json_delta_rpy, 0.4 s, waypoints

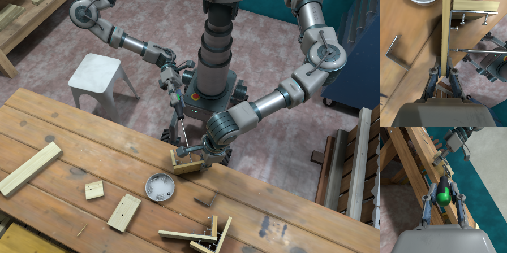R 443 -20 802, 83 56 0, 30 -44 85, 30. L 625 134 777, 9 -14 -99, -85 -53 0, 8. Base. Camera 962 191 1574, -49 -15 -86, -33 94 2

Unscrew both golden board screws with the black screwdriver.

{"right": {"position": {"x": 1.8, "y": -1.9, "z": 0.5}, "rotation": {"roll": 46.5, "pitch": 26.1, "yaw": 11.1}, "grip": 0.00}, "left": {"position": {"x": -0.7, "y": -1.1, "z": 0.4}, "rotation": {"roll": -0.2, "pitch": -0.1, "yaw": -0.3}, "grip": 0.00}, "base": {"forward": 0.0, "left": -0.1, "turn_left": 0.0}}
